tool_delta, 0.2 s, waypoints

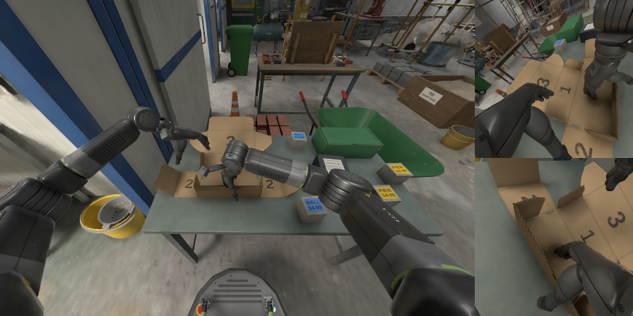R -25 562 343, 17 92 -36, -38 40 84, 96, tips 16 -8 123, 21 106 124, 4 104 125, -12 107 122, -29 105 102. L -166 449 444, 12 99 -10, -74 2 -67, 96, tips 13 29 115, 21 -104 125, 4 -106 125, -13 -107 122, -28 -104 102. Base. Head 0 45. Camera 601, 0 73 68, 100 0 0

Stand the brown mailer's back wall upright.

R500502513506501499500t500501501i500500500m502524494r500499500l500500500 L509502505503520472500t500500500i500499500m500500500r500500500l500500500 B500500500
